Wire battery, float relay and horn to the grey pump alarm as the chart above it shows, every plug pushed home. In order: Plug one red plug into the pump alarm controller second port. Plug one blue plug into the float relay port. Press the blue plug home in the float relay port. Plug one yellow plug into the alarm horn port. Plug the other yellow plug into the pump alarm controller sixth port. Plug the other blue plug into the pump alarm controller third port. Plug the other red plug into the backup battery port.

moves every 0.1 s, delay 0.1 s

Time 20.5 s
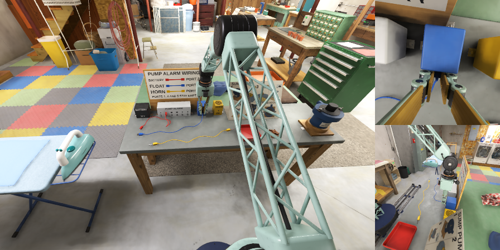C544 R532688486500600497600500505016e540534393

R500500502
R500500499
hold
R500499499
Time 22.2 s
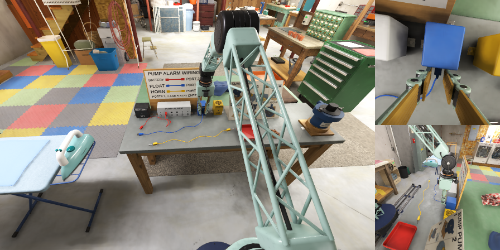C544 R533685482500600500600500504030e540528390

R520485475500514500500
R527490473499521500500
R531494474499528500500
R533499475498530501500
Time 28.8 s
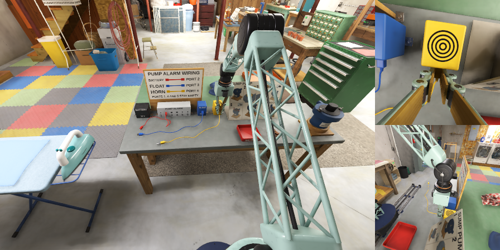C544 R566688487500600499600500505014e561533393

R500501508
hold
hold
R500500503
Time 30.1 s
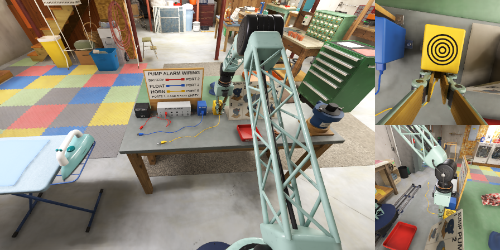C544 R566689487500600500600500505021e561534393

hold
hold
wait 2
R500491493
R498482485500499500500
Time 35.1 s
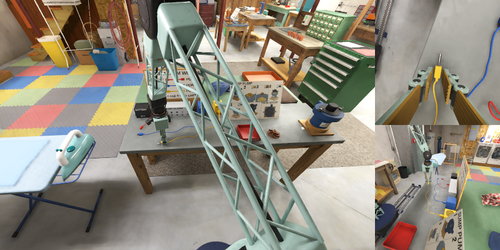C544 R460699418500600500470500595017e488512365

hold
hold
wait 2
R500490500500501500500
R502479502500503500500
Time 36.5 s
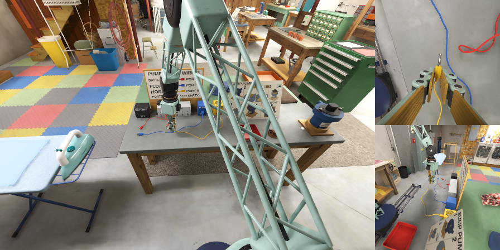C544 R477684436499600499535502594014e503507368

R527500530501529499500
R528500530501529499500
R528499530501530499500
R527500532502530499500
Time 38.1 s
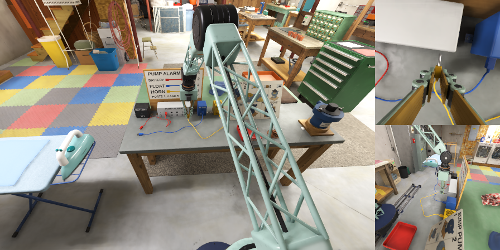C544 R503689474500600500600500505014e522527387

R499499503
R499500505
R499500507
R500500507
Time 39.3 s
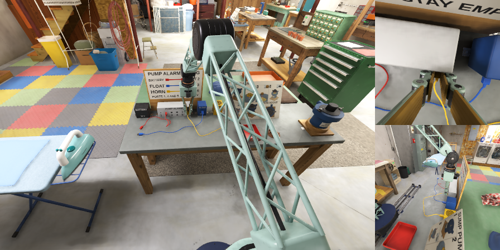C544 R502688484500600498600500506014e522537391

hold
R499500502
R500500499
R500500499
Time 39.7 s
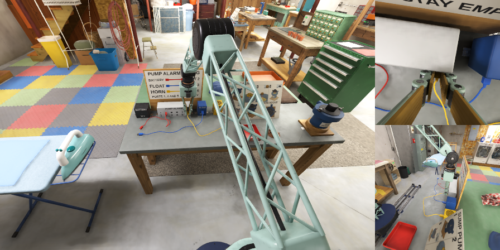C544 R502689484500600499600500506014e522536391

R500500499
hold
hold
R500500499500500500516
hold
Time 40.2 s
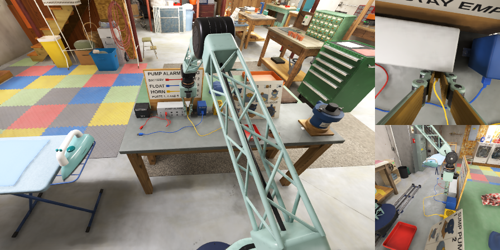C544 R502689484500600500600500506014e522535390

hold
hold
hold
hold
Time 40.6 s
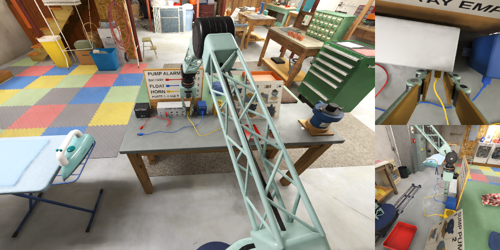C544 R502689484500600500600500506030e522534390

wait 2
R500490492
R497482484500499500500
R485479477500493500500
R470485475500486500500
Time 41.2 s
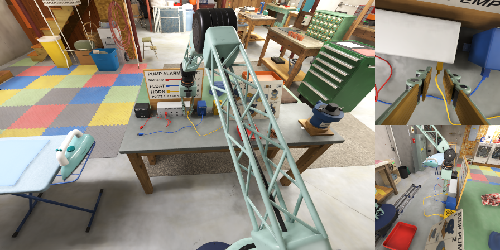C544 R501683479500600501600500508030e521529388

R459491474499480499500
R454495475499476499500
R452500477499475500500
R452501477498475500500
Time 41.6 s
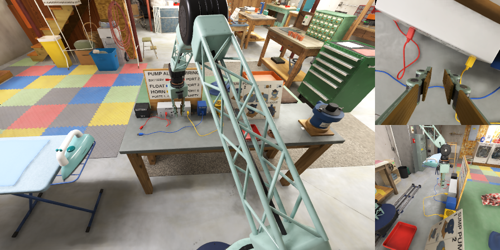C544 R483680468500600501592499539030e512521380

R452500478499474500500
R452501478499474501500
R452500477499475501500
R452500478499475501500
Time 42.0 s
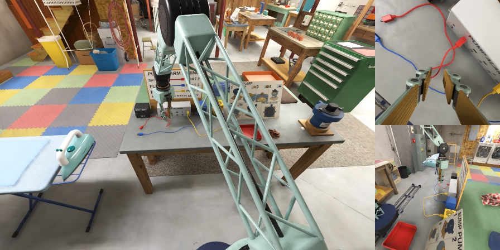C544 R462680458501600501570499572030e498520375

R452500478499474501500
R453500478499475501500
R452502477499475501500
R452502477500475501500
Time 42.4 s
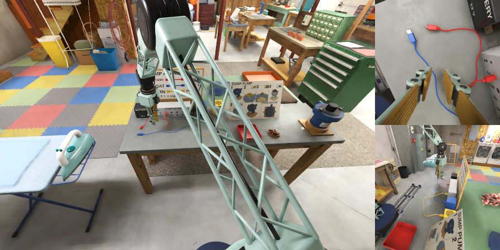C544 R440680448501600500537500593030e485520369

R455504479500475501500
R460506482500476501500
R469507486499482501500
R478504490499488501500
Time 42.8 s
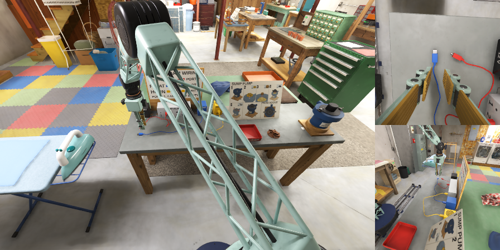C544 R421683439501600500500500600030e473523364

R489502495
R497501498500499501500
hold
hold
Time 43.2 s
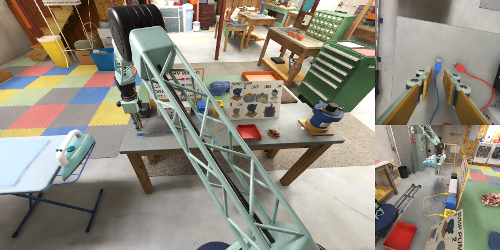C544 R417683437501600500492500600030e469525362

R501512500500500501500
R501525501500499501500
R500532501
R500529500
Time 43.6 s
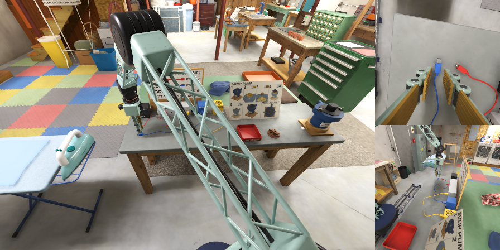C544 R417691437500600499491501600030e469528364

R500521500
R500514500
R500506500
hold
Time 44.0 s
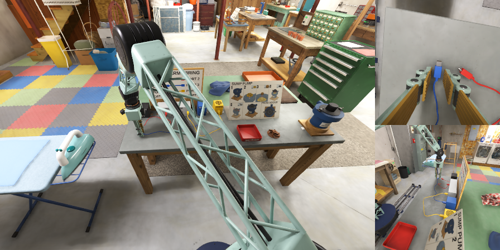C544 R417699438500600499491501600030e467534367

hold
R500499499500500500470
hold
R500500500
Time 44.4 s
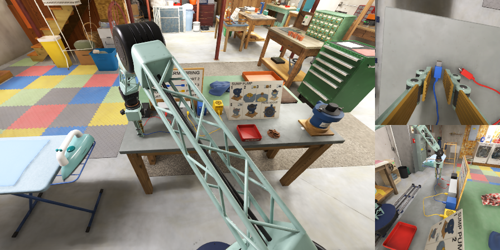C544 R417699438500600500491500600030e467534366

hold
hold
hold
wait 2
R501491500
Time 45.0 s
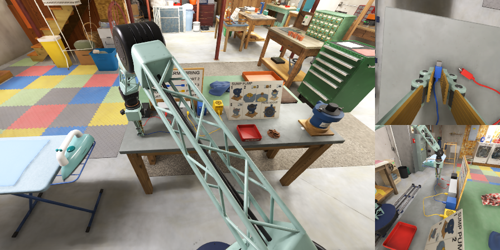C544 R417699438500600500491500600016e467534367

R502480501500502500500
R509472505500509500500
R519471511500517500500
R530477517499524500500
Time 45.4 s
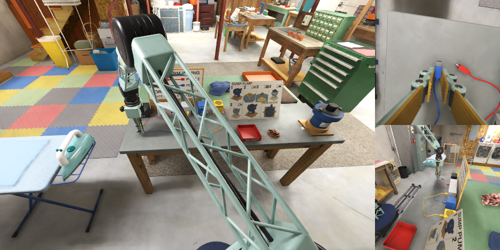C544 R420690439500600501501499600016e472526365

R537485521499529500500
R540494522499531500500
R540497522499531499500
R541498523500530499500
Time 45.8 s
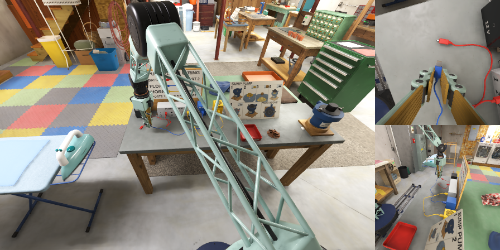C544 R434684447499600500539501592016e480524369

R541499523500530499500
R541499523500530499500
R540499524501530499500
R539501526501530499500
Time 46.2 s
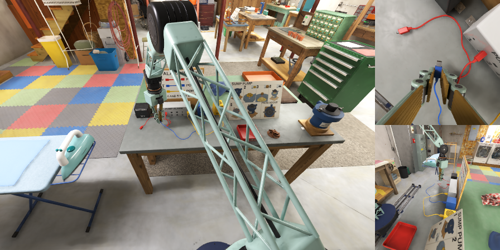C544 R452684457499600499577501564016e491524375

R536503528500530499500
R528507529500528499500
R519510529501525499500
R508509524502517499500
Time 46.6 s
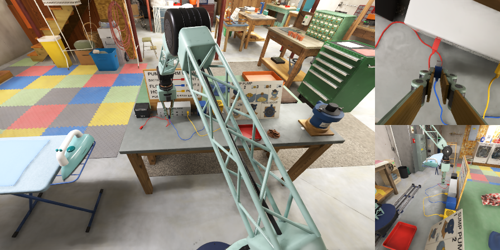C544 R469685470499600498598501518016e502532383

R501508518502509499500
R499504509
hold
hold
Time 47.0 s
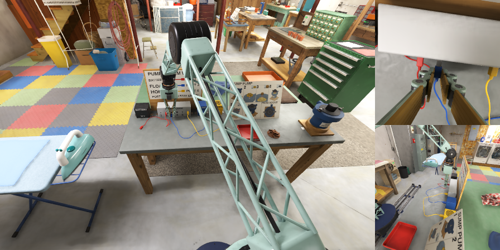C544 R470688477500600499600500505016e502537386

hold
hold
R499500503
R499500506
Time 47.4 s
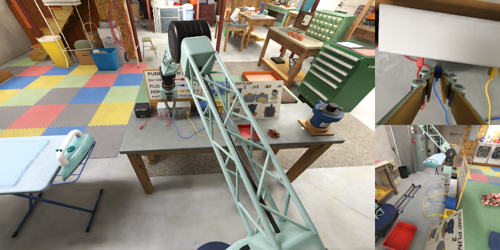C544 R470688477500600500600500505016e502536385

R500501507
R500501507
R499500509
R499500510
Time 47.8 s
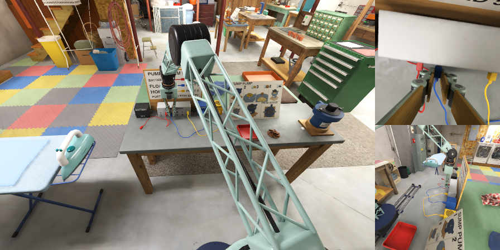C544 R470688480500600500600500505016e502539387

R499500511
R499501512
R499501510
hold
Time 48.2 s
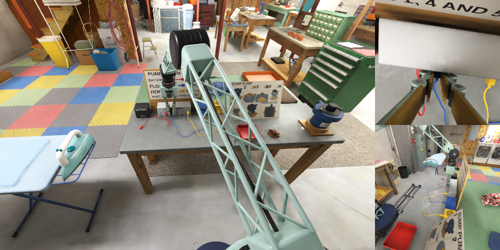C544 R469688483500600497600500506016e502543389

hold
R499500503
R500500499
R500500499
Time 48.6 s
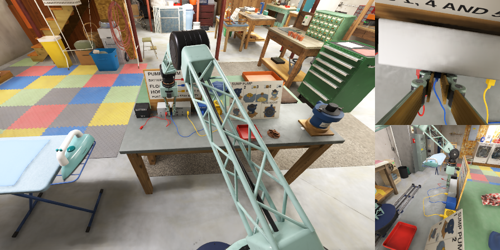C544 R469688482500600498600500506016e502542388

hold
hold
R500500499500500500514
hold
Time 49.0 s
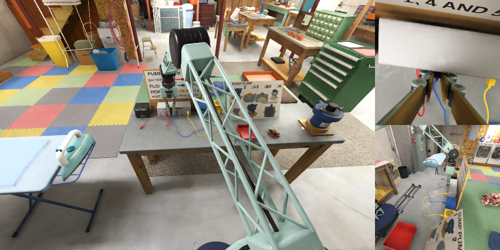C544 R469688482500600500600500506016e502541388

hold
hold
R500500500
hold
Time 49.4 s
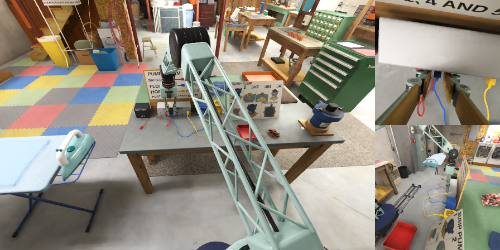C544 R469688482500600500600500506030e502541388

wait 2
R500493495
R500486489500499500500
R497483486500494500500
R492486487500488500500
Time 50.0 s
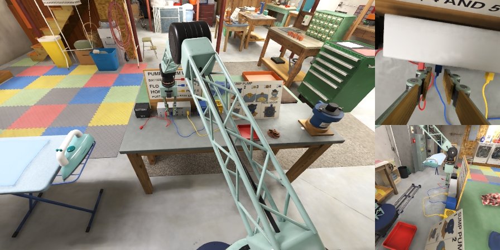C544 R469684479500600500600500508030e502537386

R486491488500480500500
R483493489499473500500
R481497490499471499500
R480499490499471499500
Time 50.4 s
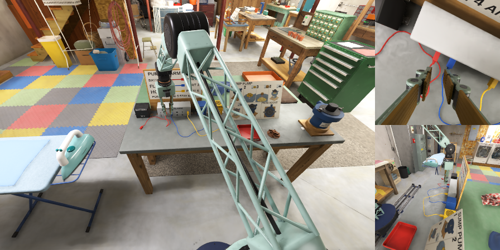C544 R463680474500600500591500540030e500531382

R479499491500471500500
R480499493500471500500
R479500492499471500500
R479500493499470500500
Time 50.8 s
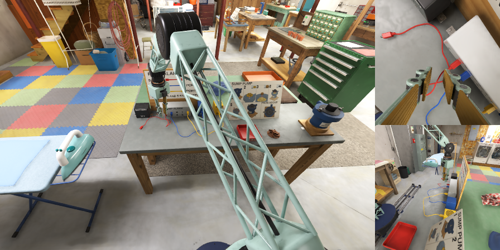C544 R454680470500600500564500577030e494530379

R479501493500471501500
R479500492500471501500
R479500492500471500500
R480500493500471500500
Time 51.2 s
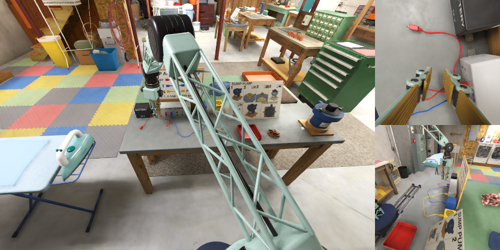C544 R444680467500600500523500597030e488532378

R479500493500471501500
R479500493500471501500
R479501493500471500500
R479501493500471500500
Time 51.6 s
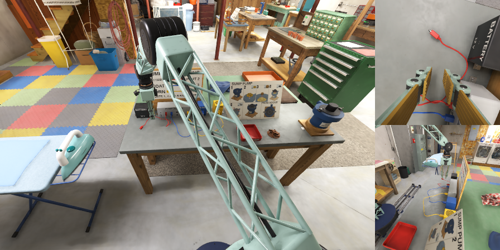C544 R435680464500600500478500598030e483533375

R479502493500471500500
R480502493500471501500
R479503492500471501500
R479503492500471500500
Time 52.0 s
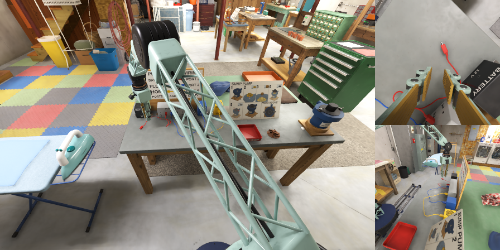C544 R426681461500600500437500578030e477535373

R479504493500471500500
R480504493500473501500
R481504493500480501500
R484503494500487501500
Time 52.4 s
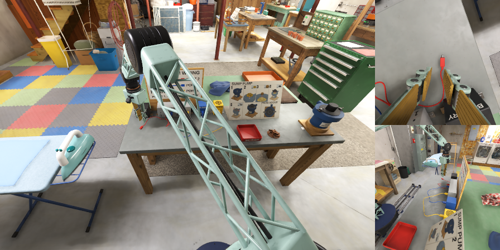C544 R417683457500600500410500545030e472538372

R490503497500494500500
hold
R500500500500500501500
R501500500
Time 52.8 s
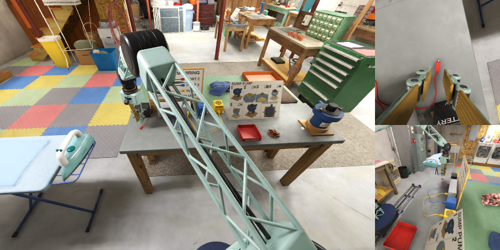C544 R413683456501600500407501537030e469540371

R500500500
R499503500
R500512500
R501524500
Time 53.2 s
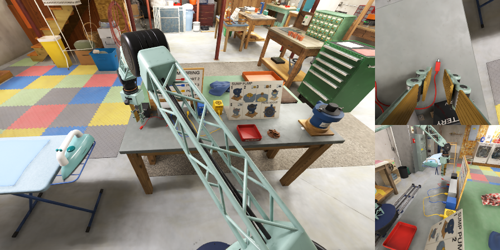C544 R413684456500600500407500537030e469540371

R501530500
R500528500
R500521500
R500514500
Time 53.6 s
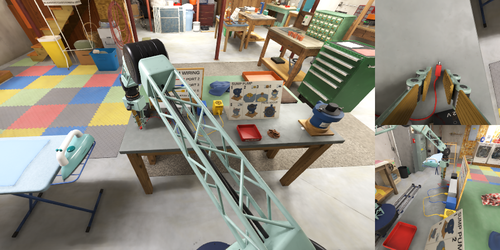C544 R414696456500600499407500537030e468547373

R500506499
hold
hold
R500500500500499500470
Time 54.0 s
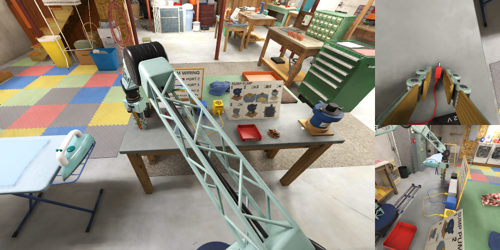C544 R413699456500600500407500537030e467549374

hold
R500500500500500500500
hold
hold
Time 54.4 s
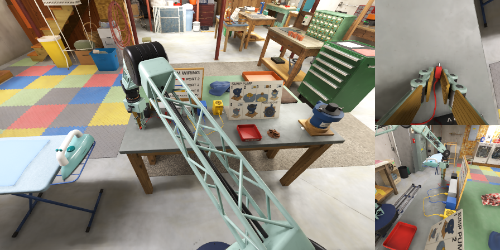C544 R413699456500600500407500536014e467549374

hold
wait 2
R500497500
R500493500
R500491500500501500500
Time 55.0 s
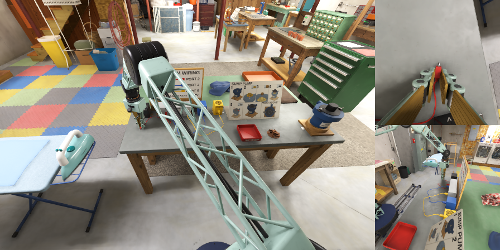C544 R413698456500600500407500536013e468549374

R500492501500503500500
R500492501500509500500
R500492501500517500500
R499492501500523500500
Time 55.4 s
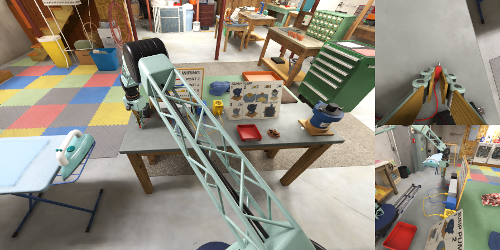C544 R413694456500600500411500546013e468546373

R499492502499527500500
R499493503499530499500
R499494505500530499500
R498495506500529500500
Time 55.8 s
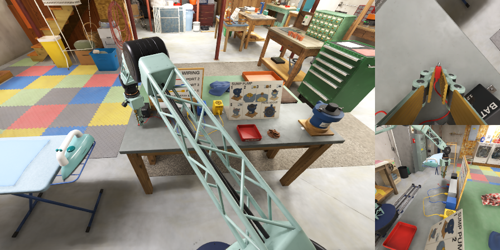C544 R413691457500600500439500579013e468545373

R499494506500529500500
R498496506500530500500
R498497507501530500500
R498498507501529500500
